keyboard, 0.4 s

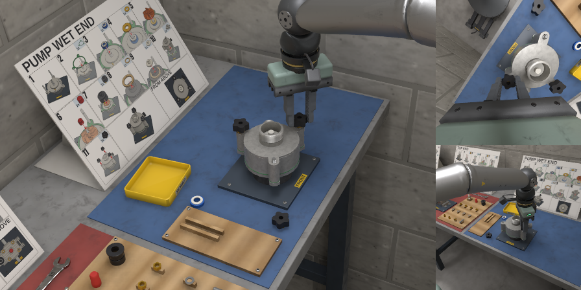R 102 734 986, 0 100 -1, -97 0 -24, 28. Camera 1714, -5 62 78, 100 8 0

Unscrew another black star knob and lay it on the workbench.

> q14 x28
